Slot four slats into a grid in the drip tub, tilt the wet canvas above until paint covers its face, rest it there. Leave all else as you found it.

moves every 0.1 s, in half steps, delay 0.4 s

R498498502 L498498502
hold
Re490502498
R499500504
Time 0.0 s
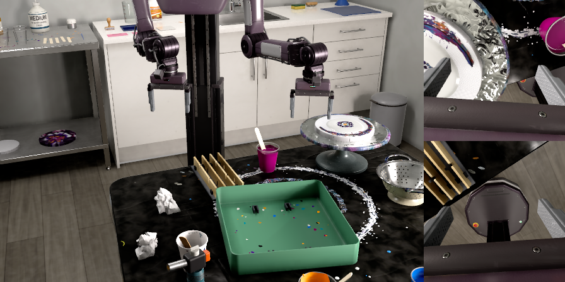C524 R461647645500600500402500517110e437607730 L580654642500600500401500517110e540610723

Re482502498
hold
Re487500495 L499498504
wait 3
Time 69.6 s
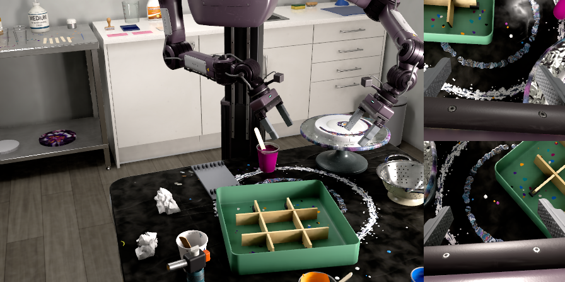C524 R553651606551582473452500412110e466610689 L604652596443582495490500600110e635565667

B511487580
B511488579
B511488576
B511488573
B510489569
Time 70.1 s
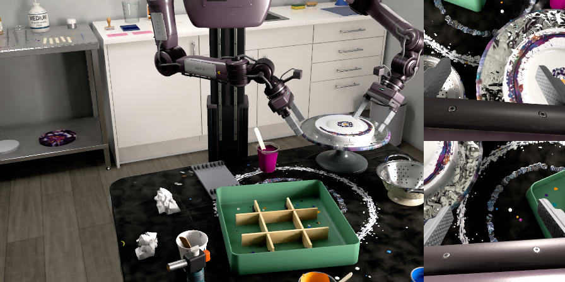C524 R569651616556582489480500402110e462610669 L621652621447582478461500592110e630565698

B509490563
B508491557
B507492549
B506493541
B504494533
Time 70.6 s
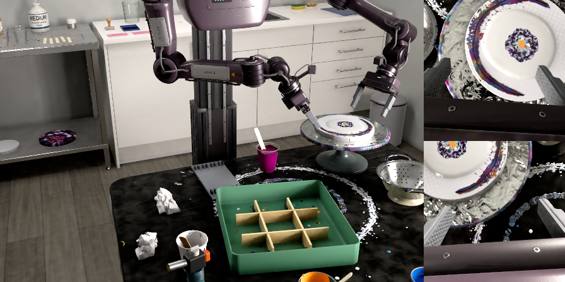C524 R581651629557582505509500400110e463610650 L629652648455582464437500578110e616565725

B503496524
B502497515
hold
hold
hold
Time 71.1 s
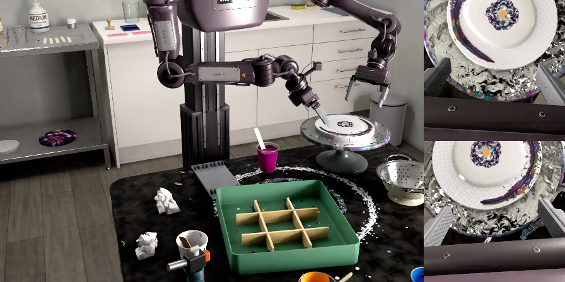C524 R586651639555582515527500404110e466610638 L630652666462582456424500565110e603565739

hold
hold
R500496502
R507488504499500496500e509500486
R517478506499500494500e513498468
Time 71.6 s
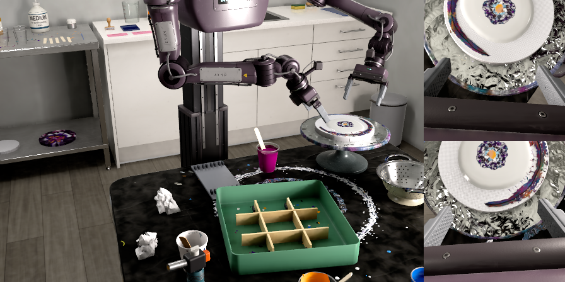C524 R587651640555582517529500404110e467610636 L630652669464582455422500563110e601565741

R525472509498500491500e520496455
R528466514498500489500e524494444
R527466518500498490500e526490434
R522470523502496490500e530484427
R511480523502496492500e529476420
R502492519e530470416
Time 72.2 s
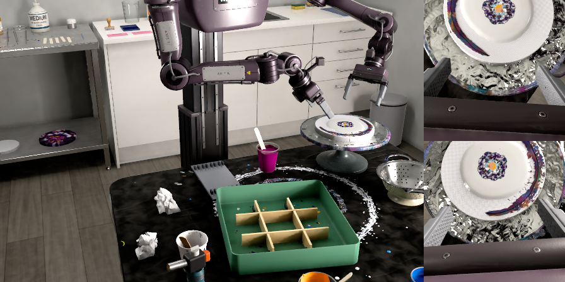C524 R590647641558580516529498404110e469609630 L630652669464582455422500563110e601565741

R491504512502498500500e532464419
R483516503503498505500e529460422
R475522493503498507500e526456428
R471528484500500510500e522454437
R470528477500502510500e519456449
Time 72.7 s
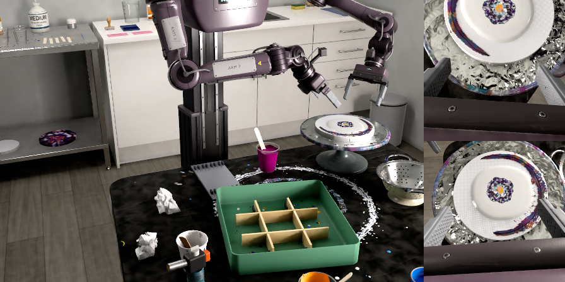C524 R596641647564575517530496405110e476604609 L630652669464582455422500563110e601565741

R473526474500504510500e515462458
R476522477500504508500e513472470
R483514484499502506500e510482482
R489504494e508490493
hold
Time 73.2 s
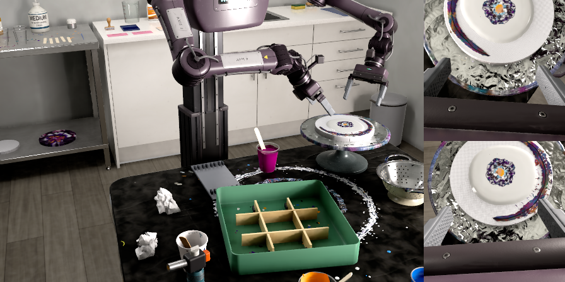C524 R590648644558579518531499405110e482592591 L630652669464582455422500563110e601565741

hold
R498500502
hold
R498506500 L496504499
R497518497 L493516494
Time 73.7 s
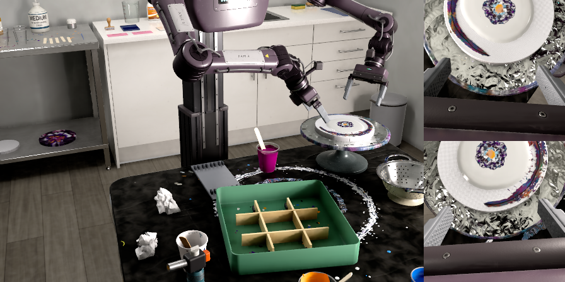C524 R586651640555582517529500404110e483588586 L630652669464582455422500563110e601565741

R497532495 L489530494
R497542495 L490540492
R498546498 L491546494
R502546502 L493544494
R505536505 L491534496
R507522508 L487520495
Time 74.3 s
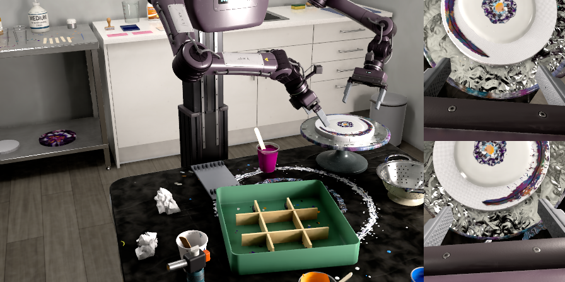C524 R586656639555582517529500404110e483588586 L629655668463582455422500563110e602566740

R509508508 L485508495
R508500510 L483500492
R508498510 L483498492
R510498510 L484498490
R512496511 L483498492500500500500
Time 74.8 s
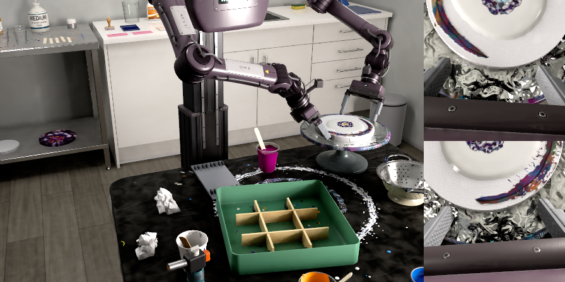C524 R588666640555582517529500404110e484591590 L627666666463582455422500563110e602570737

R512494513502498498500
hold
hold
R510480512e511494498 L481486494
R508464512e510492492 L481470494
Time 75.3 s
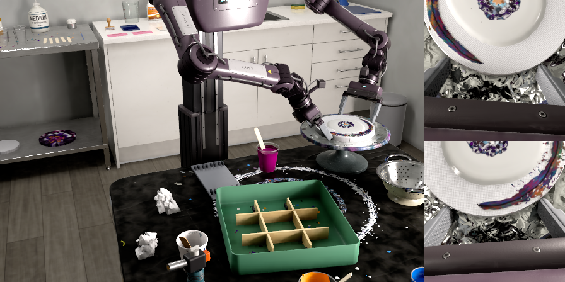C524 R590667641554583515528499404110e486591592 L625666665466583456422500562110e601571738

R508444512e504490489 L479450493
R503430503e499488485 L477436485
R490430478503500495500e483484472 L466438456497506503500
R478440448 L455448425
R473454427503502495500 L447460405497508503500
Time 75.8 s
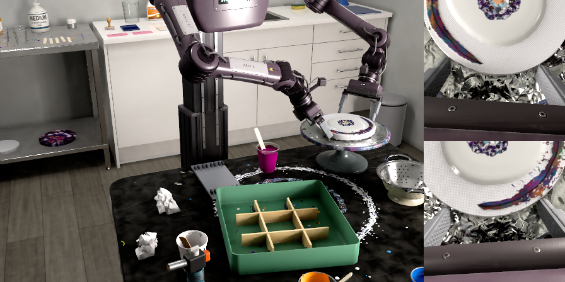C524 R590665640553583515528499404110e487590591 L625664665466583456421501562110e600570739

R468464420503502495500 L444470396
R468468420503502495500 L444474396497508505500
R468470422503502497500 L444474398497510505500
R465472423503504497500e447470468 L442476400497510503500
R461472424 L437478401497510503500
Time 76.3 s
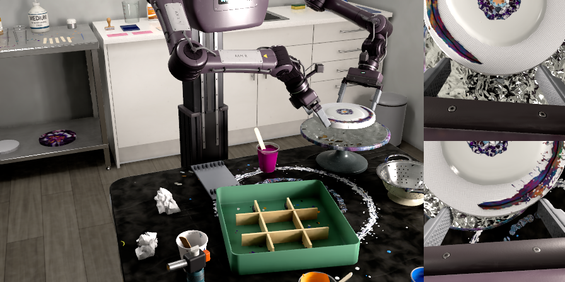C524 R584651628554583514526499404110e478586582 L620650652466583457422501563110e602570738

R459472422503502495500 L435478400
R457476423503502495500 L431480399497510503500
R455478425501502494500 L431482401497510503500e515536409
R452480426501502494500 L429482403497510503500e516524407
R450482428501502496500 L424486406e510524404
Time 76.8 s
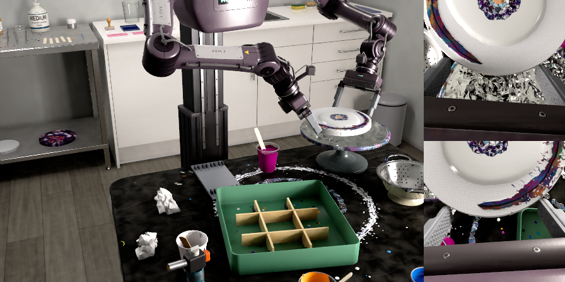C524 R571645603554583512522500402110e461578572 L608644625463583458425500567110e611575723

R446484429501502496500 L422486408497508505500e505522401
R445486431501502494500 L421488410497510505500e497520399
R443488431501502494500 L419490409497510503500e485522397
R438490434499502496500 L414492412497508503500
R438490436499502496500 L414494414497508503500
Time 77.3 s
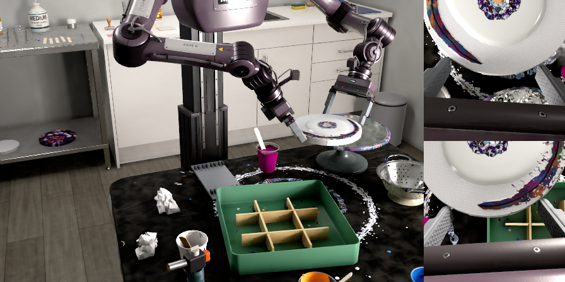C524 R556641580555583510517500401110e443570569 L594641600462583460429501570110e615583701

R440494438501502496500 L414494416499510504500
R441496442501502496500 L417494421
R451494451499502496500 L424494433497508503500
R463494463 L436494445
R480494477499500496500e494488499 L451494461497506503500
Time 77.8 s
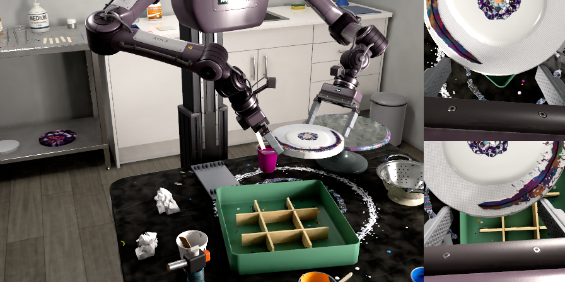C524 R537640559555583507512500401110e428562572 L576639576459583462432501574110e611588677

R494494491 L466494476
R506494501 L478494489
L482496496
hold
hold
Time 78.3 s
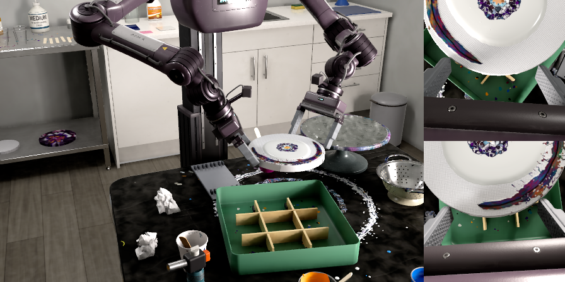C524 R521640544556583505508500400110e420557574 L561639560458583464435501576110e604588659

hold
Le511484488
Le530466486
Le534456485
Le532454482
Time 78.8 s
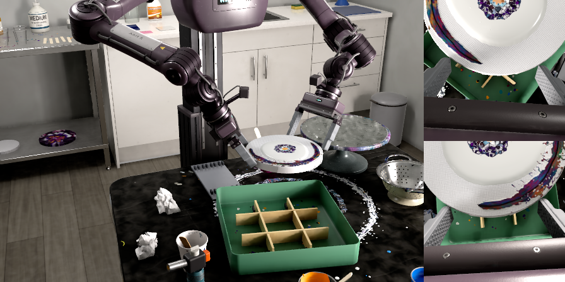C524 R520640543556583504508500400110e419557574 L560639559458583464436501576110e603588657

Le528454482
Le525454479
Le521452478
Le517452477
Le515450477
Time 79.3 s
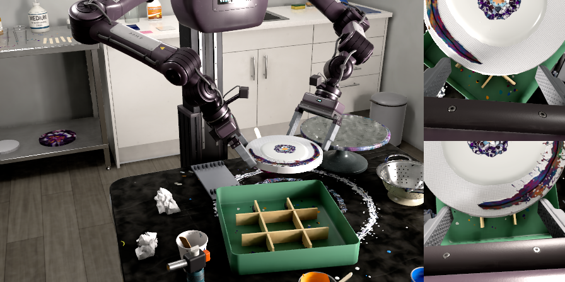C524 R520640543556583504508500400110e419556574 L560640559458583464435501576110e610580656

Le512450474
Le508450473
Le505452475
Le502452474
Le498450471
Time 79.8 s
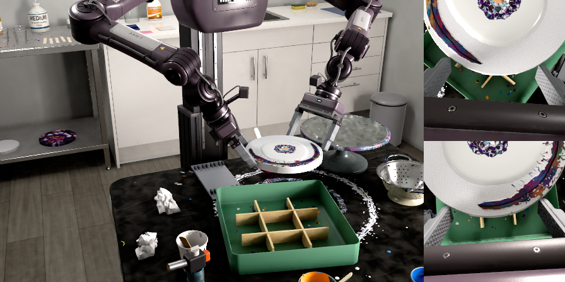C524 R520640543556583504508500400110e419556574 L560640559458583464435501576110e618567652

Le495464476
R514494511
hold
L486494499
hold
